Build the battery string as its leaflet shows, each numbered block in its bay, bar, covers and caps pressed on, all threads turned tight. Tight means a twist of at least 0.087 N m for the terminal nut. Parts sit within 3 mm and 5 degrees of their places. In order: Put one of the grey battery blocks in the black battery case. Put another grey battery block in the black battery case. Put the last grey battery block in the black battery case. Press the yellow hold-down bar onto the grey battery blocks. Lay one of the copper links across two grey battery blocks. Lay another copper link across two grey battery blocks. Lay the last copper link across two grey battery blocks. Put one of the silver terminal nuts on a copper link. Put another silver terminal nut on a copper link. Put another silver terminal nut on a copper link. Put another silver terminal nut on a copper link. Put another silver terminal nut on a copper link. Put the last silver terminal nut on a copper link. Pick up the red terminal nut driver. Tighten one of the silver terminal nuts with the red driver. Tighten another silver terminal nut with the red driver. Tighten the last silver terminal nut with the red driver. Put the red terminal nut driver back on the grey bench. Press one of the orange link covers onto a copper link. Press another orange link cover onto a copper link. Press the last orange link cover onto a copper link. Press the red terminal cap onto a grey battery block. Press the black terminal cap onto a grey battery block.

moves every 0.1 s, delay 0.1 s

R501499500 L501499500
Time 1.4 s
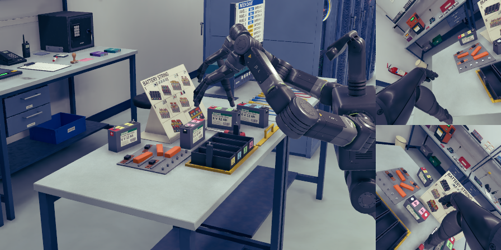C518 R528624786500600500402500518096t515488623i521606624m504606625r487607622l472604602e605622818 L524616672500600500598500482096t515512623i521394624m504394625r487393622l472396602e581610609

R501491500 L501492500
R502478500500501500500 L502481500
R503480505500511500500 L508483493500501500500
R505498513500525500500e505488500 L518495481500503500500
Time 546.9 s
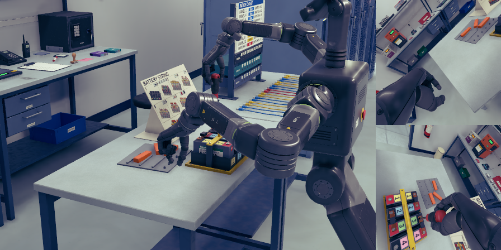C518 R529617757519598501403518484026t515529625i522570629m502569630r489542563l479538558e618577779 L491644609500600500581500441006t516468624i516438626m506457574r490460566l478461559e552606529

R499500500500555501500
R500500500500555500500e490479489
R500500501499556500500
R500500502499556500500
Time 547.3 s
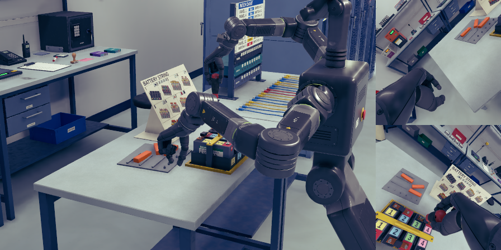C518 R529617757513598488420518558026t515529625i522570629m502569630r489542563l479538558e618568776 L491644609500600500581500441006t516468624i516438626m506457574r490460566l478461559e552606529

R500500501500555500500e474481481
R501500501500555499500
R501500501500555499500e470486478
R501500501499555500500
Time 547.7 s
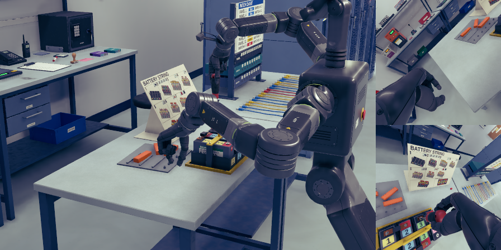C518 R529617757500598482486518597026t515529625i522570629m502569630r489542563l479538558e608561769 L491644609500600500581500441006t516468624i516438626m506457574r490460566l478461559e552606529

R501500501500555500500
R501501501500554499500e472499481
R501500501499554500500
R502500500499555500500e478502485
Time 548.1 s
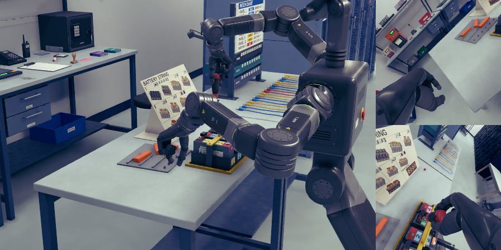C518 R528617757487598488560518578026t515529625i522570629m502569630r489542563l479538558e596559761 L491644609500600500581500441006t516468624i516438626m506457574r490460566l478461559e552606529

R502501501500551500500e482499484
R501500501500532500500
R501500501500513500500
hold
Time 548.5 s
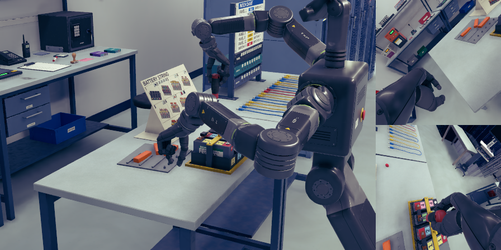C518 R528617757482598497593518532026t515529625i522570629m502569630r489542563l479538558e589559755 L491644609500600500581500441006t516468624i516438626m506457574r490460566l478461559e552606529

hold
Rt499500499i499494499m501493498
Ri500498500m500498500
R501500501500499500500t500501500i500501500m500501500
R501500501t501502500i500503500m500503500
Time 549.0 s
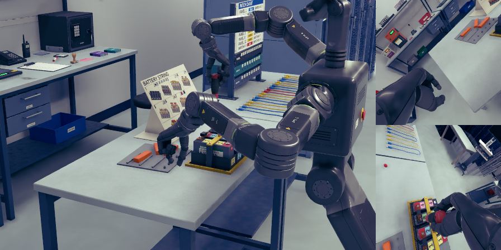C518 R528617757482598497593518531028t515525625i522569628m502568630r489542563l479538558e589559755 L491644609500600500581500441006t516468624i516438626m506457574r490460566l478461559e552606529

R501500500500498500500t501500500i499503500m500503500
R501500500500497500500t500498500i499503500m500503500
R501500501500496500500t500495500i499505499m500505499
R501499501499494501500t500492499i500506497m502505497r500499501l500500501
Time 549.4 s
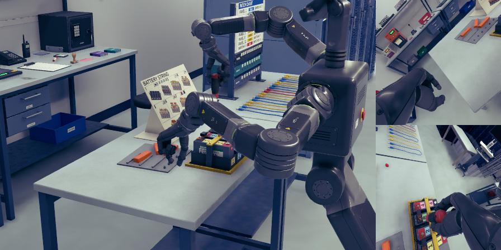C518 R528617757483598496592518534032t515526625i522573629m502572630r489542563l479538558e589559755 L491644609500600500581500441006t516468624i516438626m506457574r490460566l478461559e552606529

R501499501499489501500t500494499i501503497m503503496
R501499501500482501500t500498499i502500498m504500497e506495502
R501499502500468501500i502497500m503498499r500499501l500501501
R500498503499454501500
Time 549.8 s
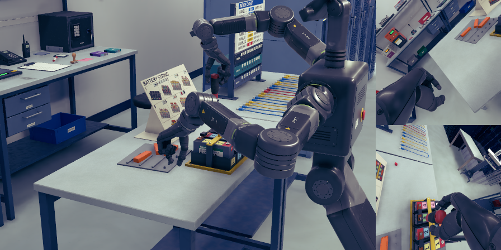C518 R528618757483598493586519548042t515519625i522576625m505576626r490541564l478538559e591558756 L491644609500600500581500441006t516468624i516438626m506457574r490460566l478461559e552606529

R500499503498448501500r500499501e523496514
R500498502498446501500r500499501
R500498501499446500500l501500500
R500499501499445500500e526507519
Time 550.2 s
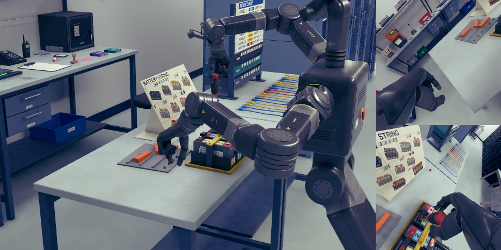C518 R528617757491598481533521592039t515520624i524574626m506574626r490540565l478539559e600557762 L491644609500600500581500441006t516468624i516438626m506457574r490460566l478461559e552606529

R499499500498446500500
R499498500498444500500
R500499500499445499500e520515517
R500499500499445499500
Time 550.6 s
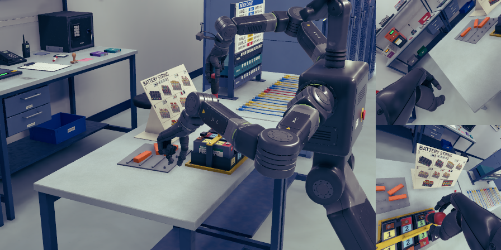C518 R528617757509597478457523587039t515520624i524574626m506574626r490540566l479539559e610562770 L491644609500600500581500441006t516468624i516438626m506457574r490460566l478461559e552606529

R500499498499446499500
R500500498499445498500e506518510
R500500498500445498500
R501499498500444499500
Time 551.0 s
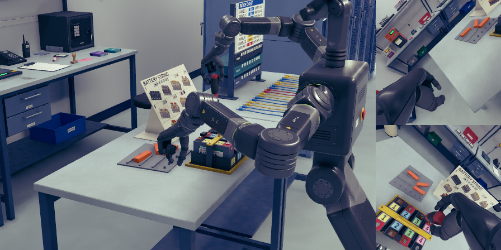C518 R528617757524597491408526531039t515520624i524574626m506574626r490540566l479539559e615568775 L491644609500600500581500441006t516468624i516438626m506457574r490460566l478461559e552606529

R502499498500445499500e491513502
R503499498501446499500
R503499497502445499500
R503500498502445499500e480508495
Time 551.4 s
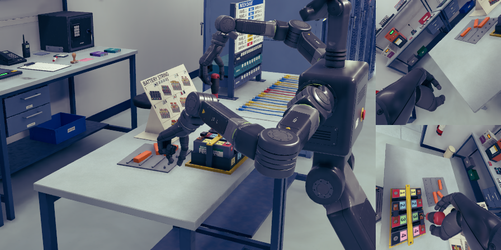C518 R528616756525596513415528455039t515520624i524574626m506574626r490540566l479539559e611574776 L491644609500600500581500441006t516468624i516438626m506457574r490460566l478461559e552606529

R504500499502445499500
R504499499501449499500
R503500500501467500500
R501500501500487500500
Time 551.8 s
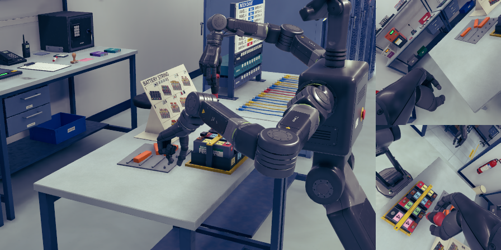C518 R529617756509595529471530409039t515520624i524574626m506574626r490540566l479539559e602578774 L491644609500600500581500441006t516468624i516438626m506457574r490460566l478461559e552606529

R502499501500498500500
hold
hold
R500500500500506500500t500502500i500495499m500496499e501495499
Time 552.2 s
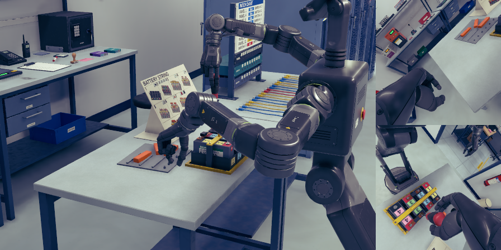C518 R529616756506595530481531407039t515520624i524574626m506574626r490540566l479539559e601578774 L491644609500600500581500441006t516468624i516438626m506457574r490460566l478461559e552606529

R500500500500514500500t500508500i500490499m500491499
R499499501500531500500t500512500i500489500m500488500
R498498502500547500500t500507500i500495500m500495500
R498499503500554500500t501505499i499500500m500500499e518491505
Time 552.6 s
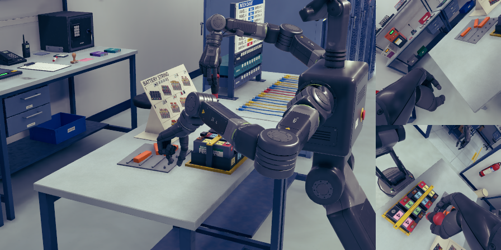C518 R529617756513595528461531414030t515523625i524567626m507568626r490540566l479539559e604577774 L491644609500600500581500441006t516468624i516438626m506457574r490460566l478461559e552606529

R499500503500555500500t502511497i499498498m500498497r500501498l500500498
R499500503500556501500t502515496i499495498m499494497r500500497l501500497e516486501
R499500503500557501500
R500499504500557500500t502514496i499492498m499491497r500500497l501501497
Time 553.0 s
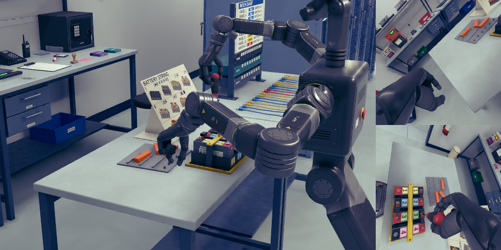C518 R528617757529595511411531468029t515524624i524568625m506569625r490540564l479539558e610573775 L491644609500600500581500441006t516468624i516438626m506457574r490460566l478461559e552606529

R501499504499556500500r500500497e504483494
R501499504500556500500l500500498e501482492
R501499504500557500500m500491498r500501497l500500498e496482490
R502499503500557500500e491483488
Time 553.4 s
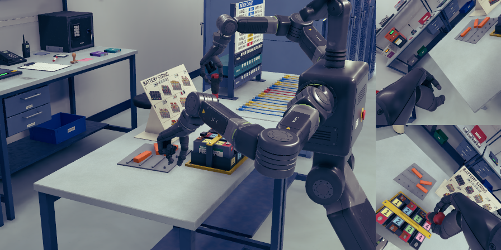C518 R528617757528595486415531543028t515525624i524567625m506569625r490540561l479540555e612566773 L491644609500600500581500441006t516468624i516438626m506457574r490460566l478461559e552606529

R503499503500556500500t502515497r500501497l500501498
R504499502500556500500e486486486
R504500502500556500500e484487485
R504500501500556500500r500501499l500501498e483490485
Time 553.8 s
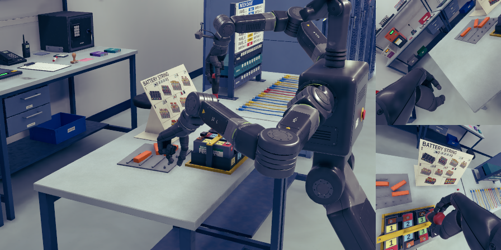C518 R528617758508595470474531591028t515524624i524567625m506568625r490541558l478541553e608560768 L491644609500600500581500441006t516468624i516438626m506457574r490460566l478461559e552606529

R504500501499557500500e482493485
R504500500499556500500e483495487
R504500500499556500500r500501499e483497488
R504500499500556499500e485500490
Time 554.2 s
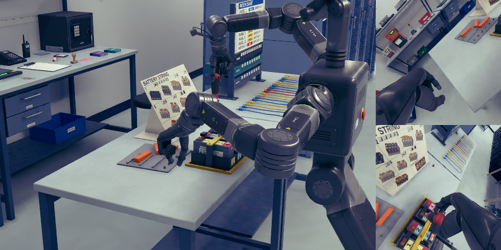C518 R529617758484595473549531582028t515524624i524566625m506568626r490542557l478542551e602556763 L491644609500600500581500441006t516468624i516438626m506457574r490460566l478461559e552606529

R504500499500553499500e487501492
R503499499500534500500e493500495
hold
hold
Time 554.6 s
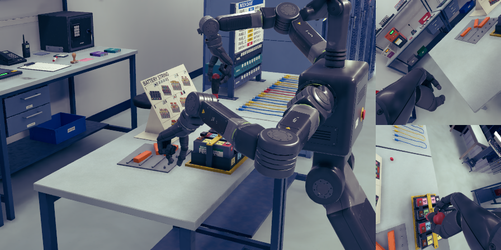C518 R529617757471595490590531532028t515524624i524566625m506568626r490543556l478542551e597556759 L491644609500600500581500441006t516468624i516438626m506457574r490460566l478461559e552606529

hold
R501500501
hold
hold
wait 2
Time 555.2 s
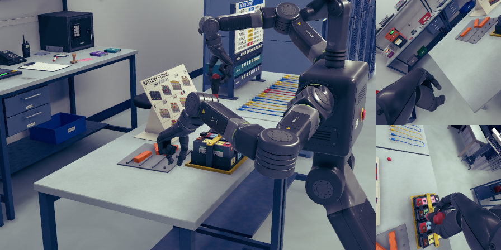C518 R529617757471595490590531531028t515524624i524566625m506568626r490543556l478542551e597556759 L491644609500600500581500441006t516468624i516438626m506457574r490460566l478461559e552606529

R501500501500498500500t501512498i499495499m500493498
R501500502500495500500t500505499i500498499m500497499
R501500502500491500500t500499500i500501500m500501500
R500500502500484500500i500501500m500502500
R499499502500468501500t500499500i500502500m500502500
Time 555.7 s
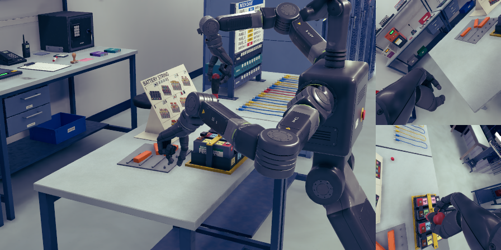C518 R529617758472595488588531537030t515523625i524567625m506568626r490543556l478542551e597556759 L491644609500600500581500441006t516468624i516438626m506457574r490460566l478461559e552606529

R499499503500453501500t500498500i500503500m500503500e512500508
R499499503500447500500t500496500i500504500m500504500
R498499502500445500500m500504500e514503511
R497500501500445500500t500498500i500502500m500502500r500499502l500499502
